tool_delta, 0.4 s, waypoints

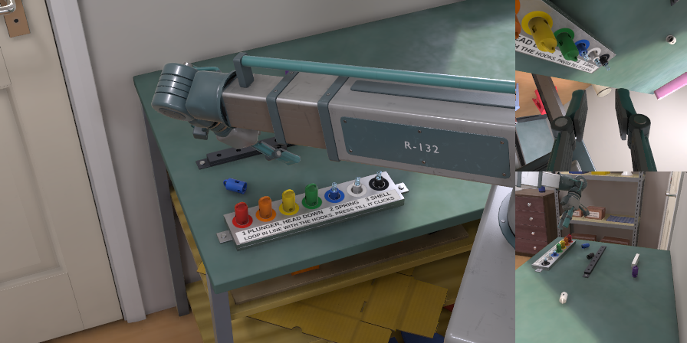R 9 921 1078, 72 67 19, 17 -43 89, 29. Base. Camera 1059, -3 67 74, 100 5 0

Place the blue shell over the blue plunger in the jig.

R527507483513496589500 B500500500
